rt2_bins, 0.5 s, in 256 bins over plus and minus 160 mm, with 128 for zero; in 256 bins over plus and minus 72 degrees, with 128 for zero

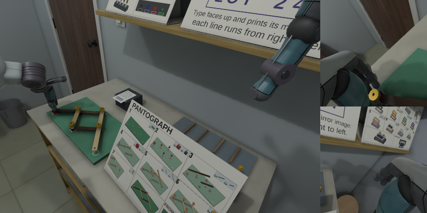R 590 -99 522, 0 -1 -100, 87 -50 0, 119, tips 21 -14 152, 30 130 154, 6 130 155. L 311 762 66, 0 0 -100, -2 -100 0, 25, tips 21 -35 153, 34 -81 154, 10 -80 154. Base. Camera 334 -136 609, 48 66 -58, 83 -56 6

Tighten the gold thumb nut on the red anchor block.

0 128 128 128 128 128 128 0 128 128 128 128 128 128 128 128 128 128 128 128 128 128 125 248 129 123 127 127 130 128 127 131 127 128 128 128
